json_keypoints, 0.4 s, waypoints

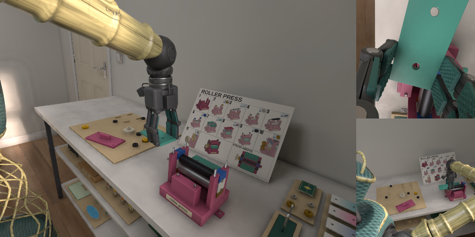R 757 -362 197, 8 -3 -100, 92 38 6, 55. Base. Camera 634 -856 442, 30 89 -35, 95 -29 7
{"arm": {"points": [747.6, -358.9, 317.0, 722.1, -376.8, 195.1, 791.7, -348.1, 199.7]}, "base": [0.0, 0.0, 0.000]}

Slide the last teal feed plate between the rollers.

{"arm": {"points": [793.8, -472.4, 311.5, 778.2, -488.2, 189.8, 834.4, -466.1, 194.8]}, "base": [0.2, 0.0, 0.000]}
